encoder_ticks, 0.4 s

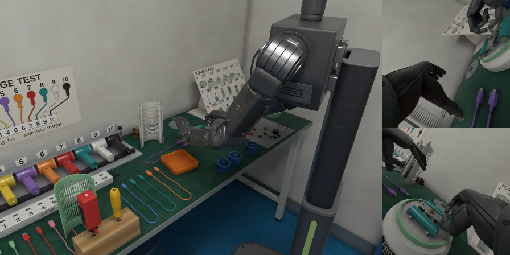R joints -6 29 -19 78 25 5 13, 493 -267 858, 51 20 -84, 85 4 53, 0, tips 14 31 90, 15 48 92, 5 36 59, -8 34 53, -18 33 48. L joints 22 -4 -41 46 -8 13 -1, 565 -94 886, 65 -27 -71, -40 68 -62, 81, tips 13 10 103, 18 -89 104, 3 -90 105, -11 -90 102, -24 -88 86. Torso joints 915. Base. Camera -105 964 1582, 43 -76 -48, -86 -51 2
1984,2381,1832,2932,2327,2106,2194,0,14,31,90,15,48,92,5,36,59,-8,34,53,-18,33,48,2303,1998,1583,2566,1959,2201,2036,81,13,10,103,18,-89,104,3,-90,105,-11,-90,102,-24,-88,86,915,0,0,2048

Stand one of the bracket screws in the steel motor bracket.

2195,2588,1450,2878,2360,2194,2393,0,15,31,89,16,46,91,5,37,59,-8,34,53,-18,33,48,2303,1999,1583,2567,1959,2201,2037,81,13,10,103,18,-89,104,3,-90,105,-11,-90,102,-24,-88,86,915,0,0,2048
